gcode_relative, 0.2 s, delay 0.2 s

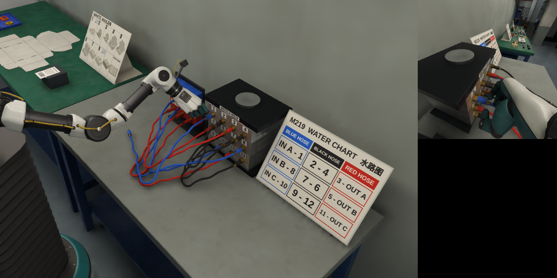R 501 -718 1065, 46 -22 -86, -43 -90 0, 11, tips 17 28 107, 17 66 108, 6 44 74, -10 41 65, -22 39 58. Base. Camera -731 -1210 2010, 72 27 -64, 36 -93 1

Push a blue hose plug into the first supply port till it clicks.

G91 G1 X-0.1 Y45.6 Z0.6 A0.2 B1.1 C6.8 S10.4
